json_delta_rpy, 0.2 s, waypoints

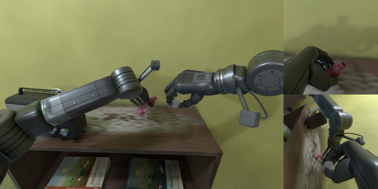R 486 -86 163, 55 20 -81, 18 92 35, 16, tips 16 31 124, 22 63 126, 5 61 126, -12 56 122, -28 58 109. L 622 -3 91, 30 -50 -82, -91 -40 -9, 27, tips 16 -24 124, 22 -66 126, 5 -66 125, -12 -64 122, -28 -62 109. Camera 107 3 365, 90 4 -42, 4 -100 0

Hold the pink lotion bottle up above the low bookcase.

{"right": {"position": {"x": 7.9, "y": 9.3, "z": 15.1}, "rotation": {"roll": -3.0, "pitch": 3.5, "yaw": 3.4}, "grip": 0.01, "thumb": {"thumb_x": 0.6, "thumb_y": 12.6, "thumb_z": -4.2}, "index": {"index_x": -1.1, "index_y": -8.3, "index_z": -2.7}, "middle": {"middle_x": 0.3, "middle_y": -4.9, "middle_z": -1.8}, "ring": {"ring_x": 0.0, "ring_y": -0.1, "ring_z": 0.0}, "little": {"little_x": 0.1, "little_y": 0.0, "little_z": 0.0}}, "left": {"position": {"x": -10.1, "y": -1.5, "z": 9.7}, "rotation": {"roll": -8.6, "pitch": -6.1, "yaw": -3.1}, "grip": 0.13, "thumb": {"thumb_x": 0.6, "thumb_y": -35.1, "thumb_z": -13.0}, "index": {"index_x": -1.8, "index_y": 20.7, "index_z": -7.0}, "middle": {"middle_x": -0.4, "middle_y": 7.8, "middle_z": -2.8}, "ring": {"ring_x": -0.2, "ring_y": 5.6, "ring_z": -1.5}, "little": {"little_x": 0.0, "little_y": -0.5, "little_z": 0.0}}}
